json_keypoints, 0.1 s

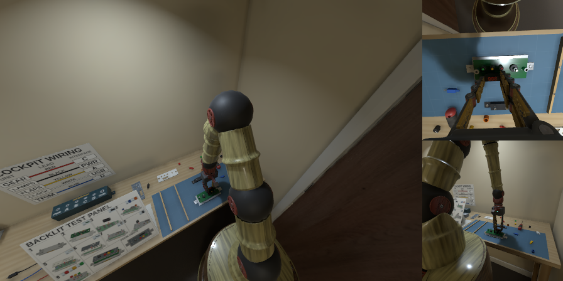R 447 -23 909, -1 0 -100, -7 100 0, 39. Base. Camera 50 156 1772, 64 -30 -71, -43 -90 0
{"arm": {"points": [447.3, -22.4, 1028.5, 448.7, -51.8, 908.5, 444.5, 6.7, 908.5]}, "base": [0.0, 0.0, 0.000]}

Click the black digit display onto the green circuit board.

{"arm": {"points": [445.8, -21.8, 1027.0, 447.4, -47.0, 907.0, 443.9, 3.2, 907.0]}, "base": [0.1, 0.1, 0.000]}
